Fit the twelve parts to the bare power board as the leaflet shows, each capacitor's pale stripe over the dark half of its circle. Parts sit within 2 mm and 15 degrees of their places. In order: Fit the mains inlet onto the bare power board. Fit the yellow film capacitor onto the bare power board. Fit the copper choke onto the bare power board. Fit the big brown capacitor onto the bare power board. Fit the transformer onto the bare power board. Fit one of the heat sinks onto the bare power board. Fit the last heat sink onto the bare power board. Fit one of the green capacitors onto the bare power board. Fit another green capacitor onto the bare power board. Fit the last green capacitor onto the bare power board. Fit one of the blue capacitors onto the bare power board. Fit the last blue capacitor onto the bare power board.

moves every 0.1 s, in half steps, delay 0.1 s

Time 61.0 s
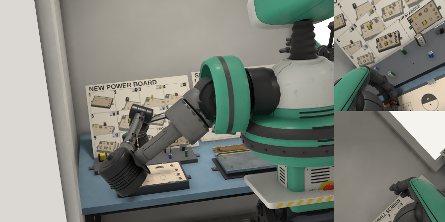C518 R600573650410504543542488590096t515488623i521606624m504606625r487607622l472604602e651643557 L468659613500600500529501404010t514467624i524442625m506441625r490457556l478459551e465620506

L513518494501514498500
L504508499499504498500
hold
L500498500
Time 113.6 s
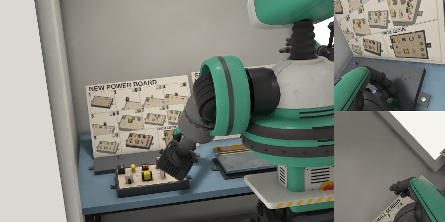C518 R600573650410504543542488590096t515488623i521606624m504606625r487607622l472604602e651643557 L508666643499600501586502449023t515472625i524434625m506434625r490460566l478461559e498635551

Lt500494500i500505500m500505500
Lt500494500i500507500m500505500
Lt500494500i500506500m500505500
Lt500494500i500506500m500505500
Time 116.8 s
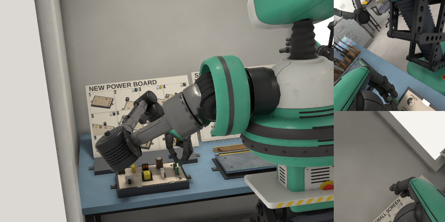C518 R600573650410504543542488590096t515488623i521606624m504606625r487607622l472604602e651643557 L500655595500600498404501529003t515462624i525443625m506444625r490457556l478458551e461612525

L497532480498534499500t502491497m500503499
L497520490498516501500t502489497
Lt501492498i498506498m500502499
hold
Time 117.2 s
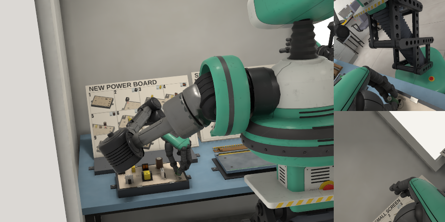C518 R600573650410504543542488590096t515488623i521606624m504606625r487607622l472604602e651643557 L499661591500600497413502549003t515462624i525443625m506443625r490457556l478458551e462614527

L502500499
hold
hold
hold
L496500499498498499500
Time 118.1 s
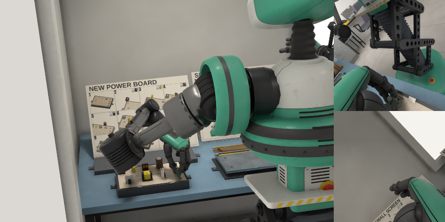C518 R600573650410504543542488590096t515488623i521606624m504606625r487607622l472604602e651643557 L498662591501600495412504547004t515462625i524443626m506443625r490457556l478458551e463615528

L500512500
hold
hold
hold
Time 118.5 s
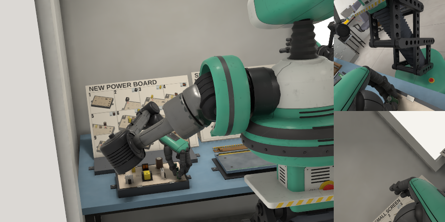C518 R600573650410504543542488590096t515488623i521606624m504606625r487607622l472604602e651643557 L498664591501600495412504547004t515462625i524443626m506443625r490457556l478458551e463615528

Lt501496499i499503499m500501500
L500498500t500501500i500501500m500501500
Li500499500m500499500
Lt500502500i500498500m500498500
Lt500502500i500498500m500497500
L500498500t500503500i500497500m500497500
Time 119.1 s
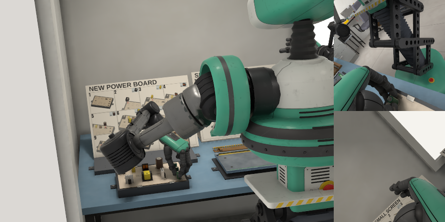C518 R600573650410504543542488590096t515488623i521606624m504606625r487607622l472604602e651643557 L498663591501600495412504547008t514464625i524441626m506442625r490457556l478458551e463615528

L500496500t500508500i500492500m500492500r500502504l501502502
L500492500i499493500r500501504l501503503
L500486500m500496500r500502507l500502505
L501480502500496500500m500499500
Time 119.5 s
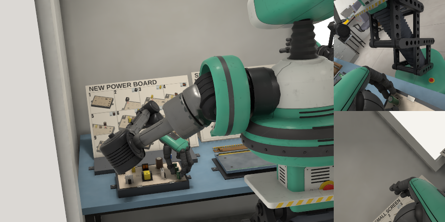C518 R600573650410504543542488590096t515488623i521606624m504606625r487607622l472604602e651643557 L498662591501600495412504547023t514472625i524433626m506434625r490459560l478461554e463615528

L499474511500486500500r500500503l501500503
L496472524502470499500r500500502l501500502
L493478541502448501500i500501499r500500502
L493490556502430501500l500500502
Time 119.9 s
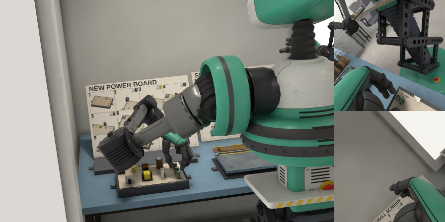C518 R600573650410504543542488590096t515488623i521606624m504606625r487607622l472604602e651643557 L498657596502600496404503529024t514472625i523433626m506434625r490459564l479461558e462614527

L490498569502416501500r500500502
L490500575502408501500
L490500577502406501500
L490498577503406503500
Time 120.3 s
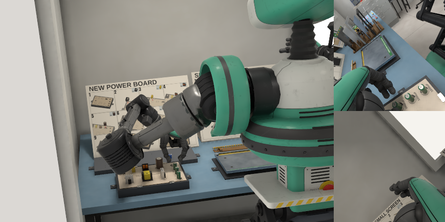C518 R600573650410504543542488590096t515488623i521606624m504606625r487607622l472604602e651643557 L496657608503600498403502478023t514473625i523434625m506434625r490459566l478461559e462614525

L490498577503406503500
L490500577503404503500
L490504577503404503500
L490510577501406504500
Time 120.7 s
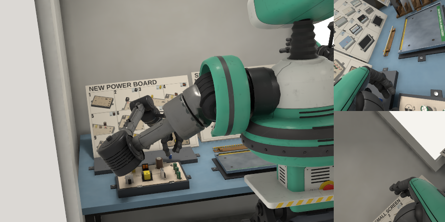C518 R600573650410504543542488590096t515488623i521606624m504606625r487607622l472604602e651643557 L494657624502600500436501423023t514473625i523434625m506434625r490459566l478461559e462615524

L491520573501412504500
L494532566501422504500
L495532549503442503500
L496524530502462501500
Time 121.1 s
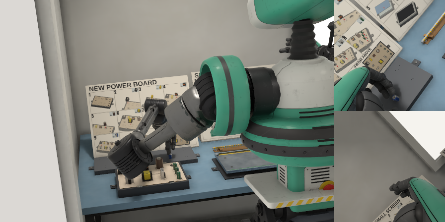C518 R600573650410504543542488590096t515488623i521606624m504606625r487607622l472604602e651643557 L492662638500600500490500400023t514473625i523434625m506434625r490459566l478461559e469622532

L497512513501482502500
hold
hold
hold
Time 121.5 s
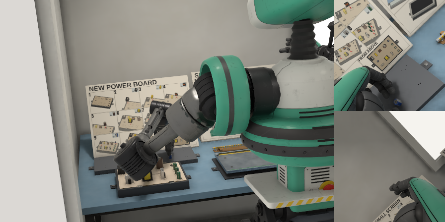C518 R600573650410504543542488590096t515488623i521606624m504606625r487607622l472604602e651643557 L492664640500600500498500400023t514473625i523434625m506434625r490459566l478461559e471624533

L502500499501498502500
L502502501
L504508501502498499500
L502516499
L499522498
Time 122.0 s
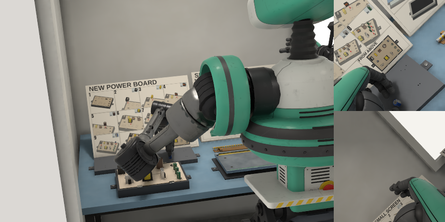C518 R600573650410504543542488590096t515488623i521606624m504606625r487607622l472604602e651643557 L492664640499600501499501400023t514473625i523434625m506434625r490459566l478461559e471624533

L498520501
hold
L500504500
hold
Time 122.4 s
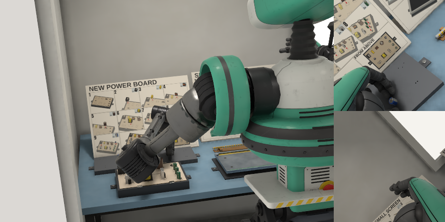C518 R600573650410504543542488590096t515488623i521606624m504606625r487607622l472604602e651643557 L492668640500600501500501400023t514473625i523434625m506434625r490459566l478461559e472625533

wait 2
L500498500498500501500t501494499i500503500m500505500
hold
Li500503500m500505500
Lt500496500i500503500m500505500
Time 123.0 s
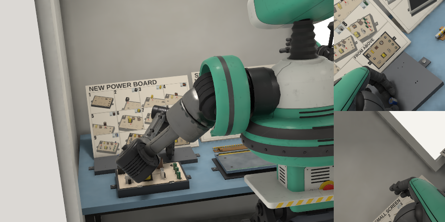C518 R600573650410504543542488590096t515488623i521606624m504606625r487607622l472604602e651643557 L492668640499600500500500400015t515468624i523437625m506438625r490459566l478461559e472625533

L500500500i500503500m500505500
Lt500497500i500503500m500505500
Lt500497500i500504500m500505500
Lt500496500m500505500
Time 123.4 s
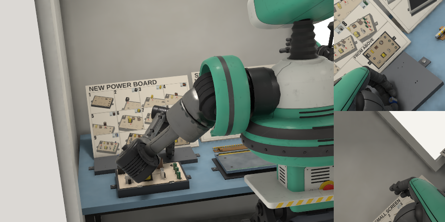C518 R600573650410504543542488590096t515488623i521606624m504606625r487607622l472604602e651643557 L492668640499600500500500400008t515464624i523440625m506444625r490459566l478461559e472625533

Lt500501500i500504500m501500500
L502492499i500504500m500499499
L499482498t500496499i500500499m500503499
L493462491500508500500t501490497i499500499m499505498r500500498l501500499
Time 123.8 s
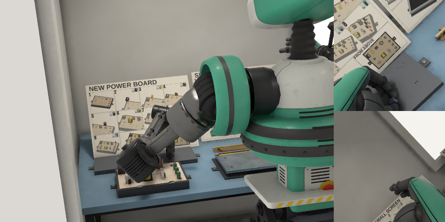C518 R600573650410504543542488590096t515488623i521606624m504606625r487607622l472604602e651643557 L493667640499600500500500400006t515466624i524444625m506445625r490459566l478461559e472625533

L482442480500522500500t501491498r500500497l501500497
L466440462500542500500t500492498i499503499
L450456441499562498500i499506498r500500497l501500497
L438476426499578498500t500493498i499508498r500500497l501499498
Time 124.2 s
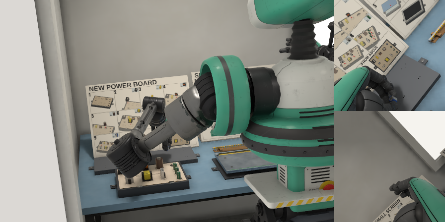C518 R601573650410504543542488590096t515488623i521606624m504606625r487607622l472604602e651643557 L488657635499600500481500402001t516461624i523440625m506448624r490459563l479461556e467620530

L430488422499586498500t500492497m500502499l501499498e467458455
L427494419499588498500t501491497r500500497l500500498
L427498419499590496500m500503499l500500498
L427502419497590497500r500499497l500500498
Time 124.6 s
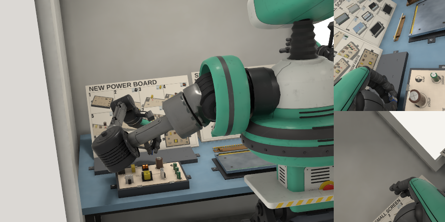C518 R600573650410504543542488590096t515488623i521606624m504606625r487607622l472604602e651643557 L472655617499600500425500433001t515461624i524442625m506449624r490459560l479461553e459609520

L427506419497590497500
L430516422498584499500
L439530430498574499500i498508497r500499498l500499499
L454538446496556499500
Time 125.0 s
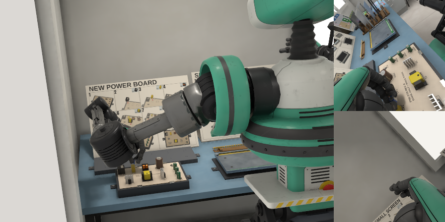C518 R600573650410504543542488590096t515488623i521606624m504606625r487607622l472604602e651643557 L459658602500600500401500484000t515461624i524442625m506449624r490458558l479460552e458608523

L472532468496536499500
L487520485498518499500
Lm500501500r500499499l500499500
Lt500494498i499507498m501499501
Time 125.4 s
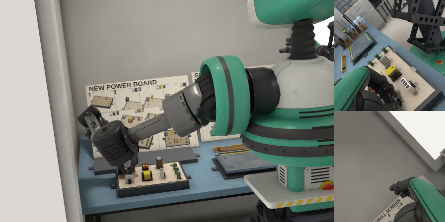C518 R600573650410504543542488590096t515488623i521606624m504606625r487607622l472604602e651643557 L455663598501600498400501501000t515461624i523442625m506450624r490458556l478459551e459609526

L499500498
hold
hold
L496502501499490496500
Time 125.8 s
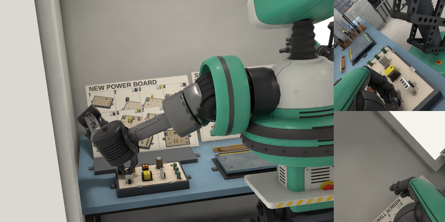C518 R600573650410504543542488590096t515488623i521606624m504606625r487607622l472604602e651643557 L455663598501600498400501501001t515461624i524442626m506449625r490457556l478459551e459609526

L494502502497482490500
L494506502497486490500
L498510501
L500512500
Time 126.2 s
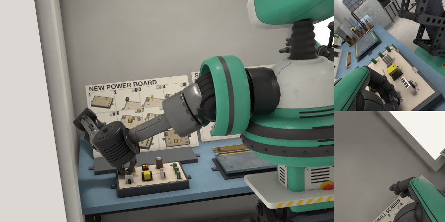C518 R600573650410504543542488590096t515488623i521606624m504606625r487607622l472604602e651643557 L454664598506600497400506492001t515461624i524442626m506449625r490457556l478459551e459609526

L500510500
L500506500
hold
Lt501493498i498508497m500501500
Lt501491497m500502499
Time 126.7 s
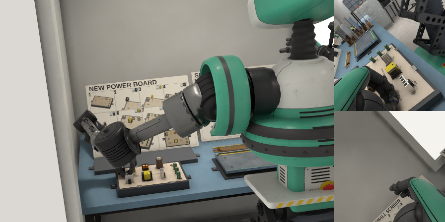C518 R601573650410504543542488590096t515488623i521606624m504606625r487607622l472604602e651643557 L454665598506600497400506492001t515461624i524442625m506449625r490457556l478459551e460610527

Li498509497
Lt500495499i499504499m500501500
L500502500t500499500i500499500m500499500
L500500500t500501500i500499500
Lt500502500i500498500m500497500
Lt500502500i500498500
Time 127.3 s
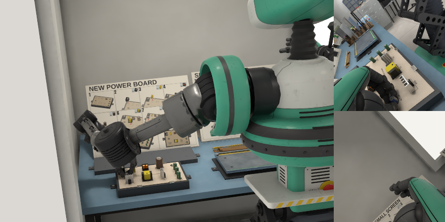C518 R600573650410504543542488590096t515488623i521606624m504606625r487607622l472604602e651643557 L454665598506600497400506493003t515463624i524440626m506449624r490457556l478459551e460610527

Lt500503500i500498500m500496501
L499498498t500510500i500492500m500486501r500501504l500501501
L499496498t500512500m500486501l501502505
L500490500500498500500t500510500i500496500m500490500r500502507l500501504
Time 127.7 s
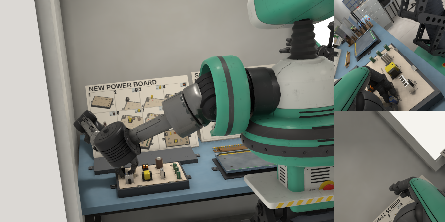C518 R600573650410504543542488590096t515488623i521606624m504606625r487607622l472604602e651643557 L454665598506600497400506493021t515471624i524433626m506436625r490458559l478460553e460610526

L499482504500496500500t500503500i499501500m500497500l500501503
L496472516501488502500t500499500r499500503l500500502
L493464535501474502500r500500502
L488466560501452502500r500500502l501500502
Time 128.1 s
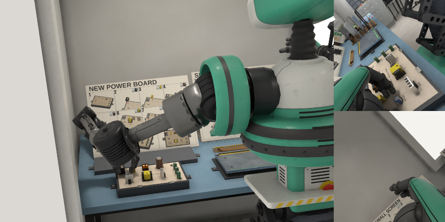C518 R600573650410504543542488590096t515488623i521606624m504606625r487607622l472604602e651643557 L454661600505600497401505487025t515474624i523434626m506433625r490459563l478460556e459609526

L481480586501432504500
L477490604502418506500l500500502
L475496613502412506500r500501501
L475500617502410506500
